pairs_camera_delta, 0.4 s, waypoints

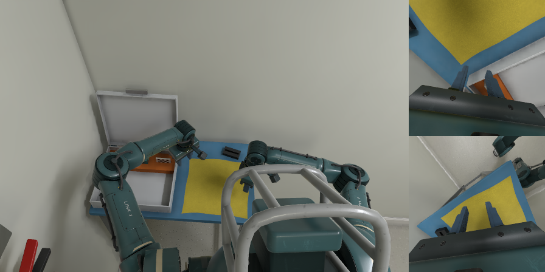R 167 184 1094, -2 63 78, -41 70 -58, 40. L -80 95 1149, -6 53 85, -77 52 -38, 40. Base. Camera 1034, 3 -63 -78

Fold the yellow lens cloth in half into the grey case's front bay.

R: position x=+0 y=+0 z=+0 rotation rx=+0.0 ry=-0.2 rz=+0.0 | L: position x=+52 y=+13 z=-2 rotation rx=-5.3 ry=-13.3 rz=-21.6 | base forward=+0 left=+0 turn_left=+0.0
